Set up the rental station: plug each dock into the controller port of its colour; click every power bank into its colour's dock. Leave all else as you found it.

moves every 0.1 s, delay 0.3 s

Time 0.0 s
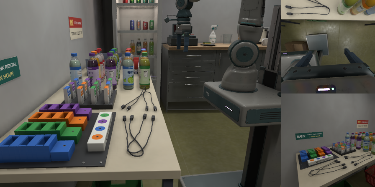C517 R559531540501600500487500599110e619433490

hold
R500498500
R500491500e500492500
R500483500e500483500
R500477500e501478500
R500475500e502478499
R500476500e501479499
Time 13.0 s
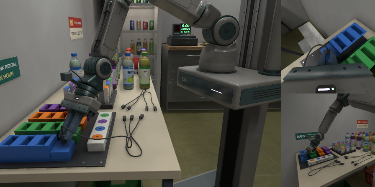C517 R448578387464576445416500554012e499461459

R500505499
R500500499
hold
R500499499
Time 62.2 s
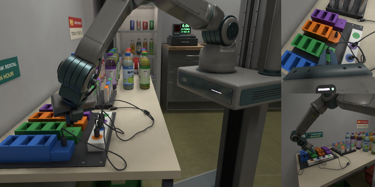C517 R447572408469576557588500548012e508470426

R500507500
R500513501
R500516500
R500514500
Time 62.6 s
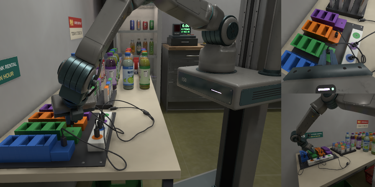C517 R447573408469576557588500548012e507471426

R500514500
R500518500
R499515500
R499511500
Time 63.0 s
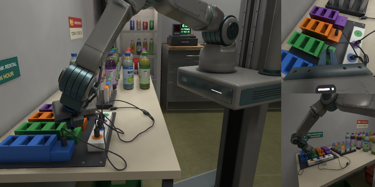C517 R447577408469576557588500547012e507475425

R499506500
R499501500
R499500500
hold
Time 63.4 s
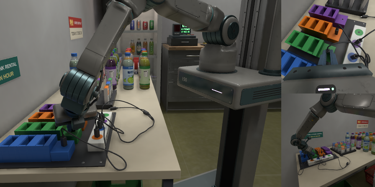C517 R447579408469575558588500547012e507476424

hold
R499499500500500500513
hold
hold
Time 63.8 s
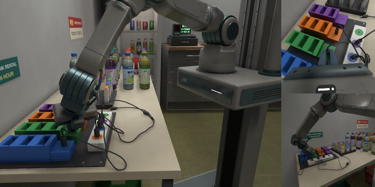C517 R447579408470576558588499547012e506475425

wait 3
R500500500
hold
R502494497
R506483491
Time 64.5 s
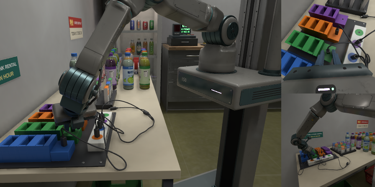C517 R447578408469576557588500547025e506475425

R508475489499496501500
R507475493499490504500
R506478499499486506500
R505480503499484507500
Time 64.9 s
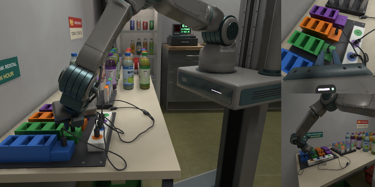C517 R448574406469576557588500548025e509470425

R504480504499483507500
R504480504499482507500e521467505
R505481504498482506500
R505481504498482505500
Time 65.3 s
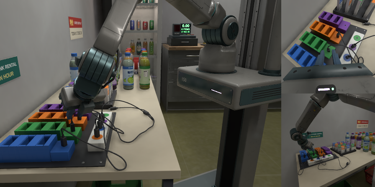C517 R451564405451573547575508566025e516455427

R505482505499482503500
R506483504499482501500
R508484504499481501500
R508485504499481501500
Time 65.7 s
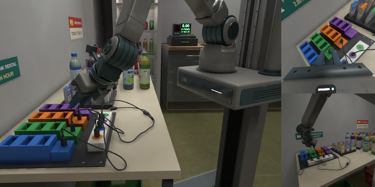C517 R453556407434569529553516583025e524443432

R509487504499481500500
R510489505499481499500
R512492506500482497500
R512493506501482496500
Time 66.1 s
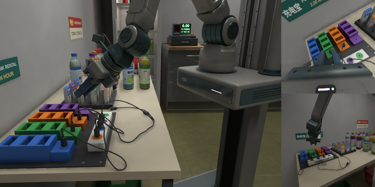C517 R457549408428569508527518595025e530433440

R512495506501482495500
R514496507501481495500
R514497508502481495500
R515499509502482495500
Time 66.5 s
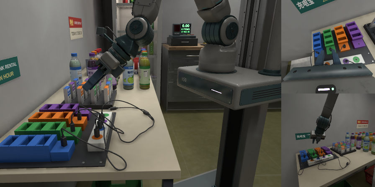C517 R462546411432572488501517599025e534426450

R516501509503482494500
R516503510504483493500
R517504511506484492500
R517505511506483492500
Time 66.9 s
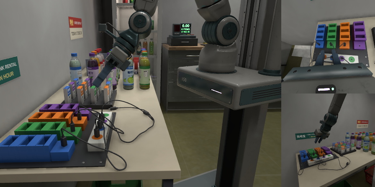C517 R469545414443578473475515596025e535423462

R518505511506483492500
R518506513506484492500
R518506512506484492500
R518507512508485492500
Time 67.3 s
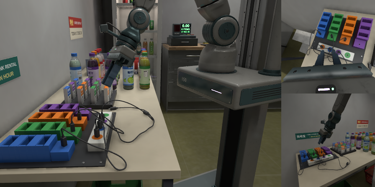C517 R476547419460586467453511587025e535422470

R517506513509485493500
R518506513510485493500
R518506515511486492500
R517506514511486492500
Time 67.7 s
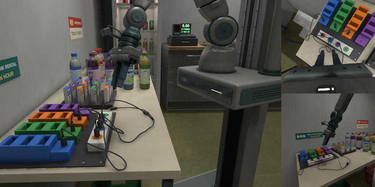C517 R484549425478593470435509575025e535422473

R517505514510486493500
R517505515511486494500
R517506515512486494500
R516506514513486495500
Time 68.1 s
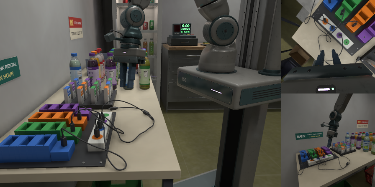C517 R492552431494598482421507560025e536422470

R514506515513487496500
R514507515513487496500
R514508514513487496500
R512509512513487496500e497506479
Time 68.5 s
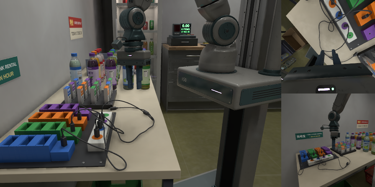C517 R499554437505600499410504543025e536422465

R511509512513486497500
R510510512514486498500
R509511511514487500500
R508512510513487501500
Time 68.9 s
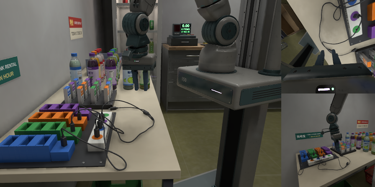C517 R505558443509598520403504525025e535424456

R508513510513486500500
R507514510513486500500
R505515508513486501500
R504515507513486502500
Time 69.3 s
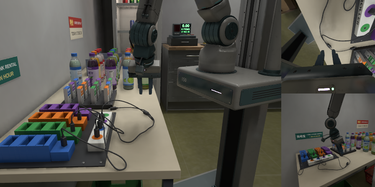C517 R508563448503591540400501505025e533429445

R503516507512485503500
R503517507511485503500
R503517506511485504500
R502517505511485504500
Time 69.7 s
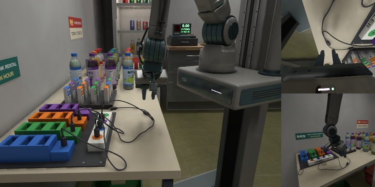C517 R510569452491582557401501484025e532437430

R502516505510485504500
R502515505509486504500
R502510503507490503500
R501505501
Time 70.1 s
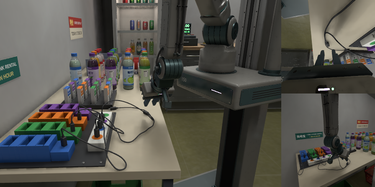C517 R511577454473571565408500462025e536449413

hold
hold
hold
R494504511
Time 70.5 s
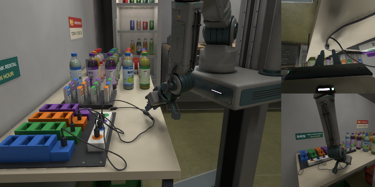C517 R512580455463564567413501451025e538455406

R489509521500500500494
R490513520
R493514512
R494510504
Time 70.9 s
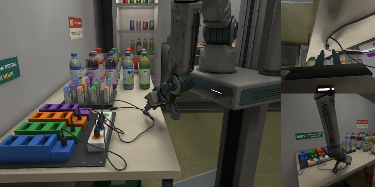C517 R510581459463564567413500451024e536458406

R493504499
R493500496
R494500496
R496502497
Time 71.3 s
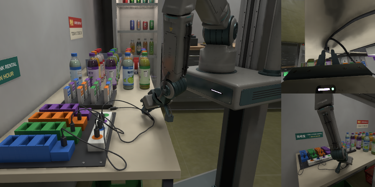C517 R507586463463564567413501451019e533462405

R498504499
R500503500
hold
hold
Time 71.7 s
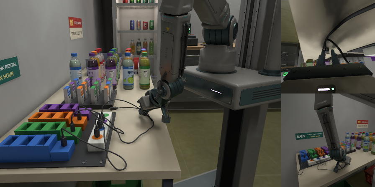C517 R504587461463564567413501451019e532463405

R500501500500500500481
hold
hold
hold
